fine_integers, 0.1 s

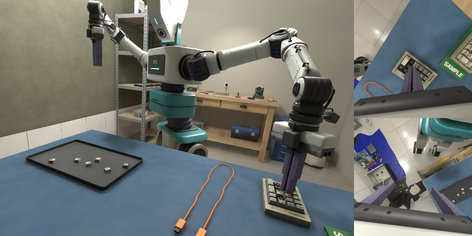R 394 -182 324, 0 0 -100, 0 100 0, 128. L 44 675 38, 0 1 -100, 14 99 1, 2. Camera 536 881 316, -51 -83 -25, -86 51 8
39440,-18163,32416,5,31406,55,12800,4362,67455,3832,-2129,-31337,-115,243

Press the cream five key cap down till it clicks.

39453,-18003,32473,0,31410,25,12800,4542,67340,4932,-2269,-31373,2,2643
